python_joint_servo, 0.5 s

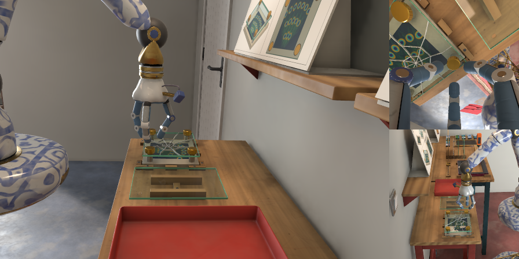R joints -16 15 -6 118 3 47 169, 436 72 86, -1 0 -100, -95 -33 1, 35, tips 0 -27 146, 22 12 146, -21 13 146. Torso joints 498. Base. Camera 462 -717 342, 11 95 -29, 99 -10 6
arm.servo_j([-0.279, 0.269, -0.105, 2.061, 0.045, 0.820, 2.957])
arm.gripper.move(0.035)
arm.move_thumb(0.000, -0.027, 0.146)
arm.move_index(0.022, 0.012, 0.146)
arm.move_middle(-0.021, 0.013, 0.146)
torso.move(0.498)
base.move(0.000, 0.000, 0.000)

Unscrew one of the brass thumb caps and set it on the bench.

arm.servo_j([-0.279, 0.308, -0.103, 2.083, 0.054, 0.759, 2.952])
arm.gripper.move(0.038)
arm.move_index(0.024, 0.014, 0.147)
arm.move_middle(-0.023, 0.014, 0.147)
